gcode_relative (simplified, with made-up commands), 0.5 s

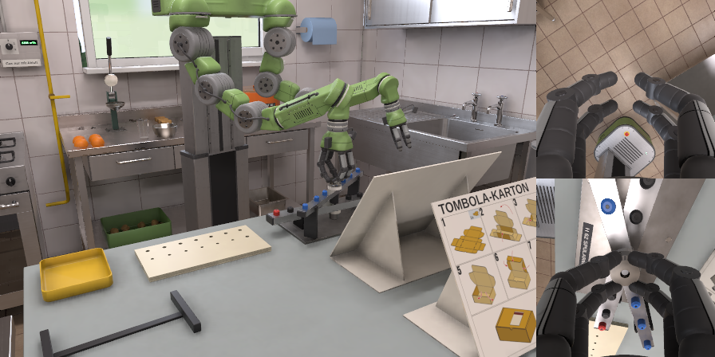R 582 -20 140, 0 0 -100, 100 10 0, 5, tips 19 -11 145, 18 10 144, -18 11 144, -18 -12 145. L 469 507 136, 24 23 -94, 71 -70 1, 18, tips 18 17 146, 18 -17 147, -18 -17 147, -18 17 147. Base. Camera 1433 -992 554, -73 61 -31, 64 77 -1

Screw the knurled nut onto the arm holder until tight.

T1 G91 G1 X0.3 Y-0.3 Z-0.6 A-0.1 B-0.1 C-12.4 S0.0
T1 M100 (thumb) 0.7 -7.0 2.7
T1 M100 (index) -1.0 9.3 4.5
T1 M100 (middle) -1.0 10.0 4.6
T1 M100 (ring) -1.0 -11.1 5.5
